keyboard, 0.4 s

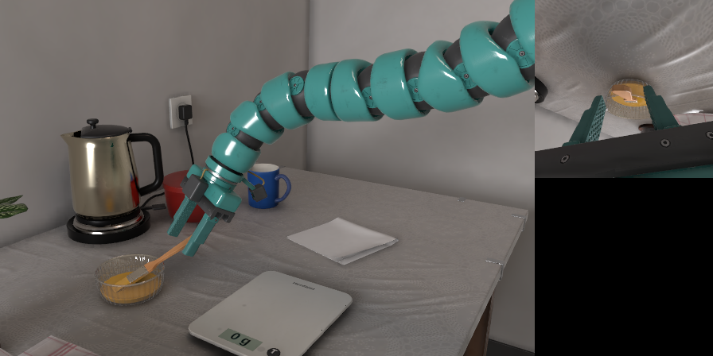R -148 359 804, -52 85 -11, 56 24 -79, 52. Camera 434, 0 29 96, 100 0 0

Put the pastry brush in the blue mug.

> f13
